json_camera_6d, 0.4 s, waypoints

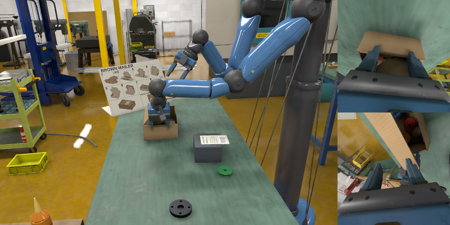R 26 -167 1284, -54 81 23, 80 58 -15, 56. L -42 56 1248, 2 71 71, -100 5 -2, 66. Base. Camera 616, -4 -92 -38
{"right": {"position": [0.026, -0.167, 1.284], "rotation": [0.251, -0.102, 0.963, 0.800, 0.581, -0.147], "gripper": 0.056}, "left": {"position": [-0.042, 0.056, 1.248], "rotation": [0.047, 0.706, -0.706, -0.999, 0.048, -0.018], "gripper": 0.066}, "base": [0.000, 0.000, 0.000]}

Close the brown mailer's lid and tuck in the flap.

{"right": {"position": [0.021, -0.133, 1.248], "rotation": [-0.030, -0.373, 0.927, 0.499, 0.799, 0.337], "gripper": 0.056}, "left": {"position": [-0.040, 0.063, 1.253], "rotation": [0.048, 0.699, -0.714, -0.998, 0.053, -0.016], "gripper": 0.066}, "base": [0.000, 0.000, 0.000]}
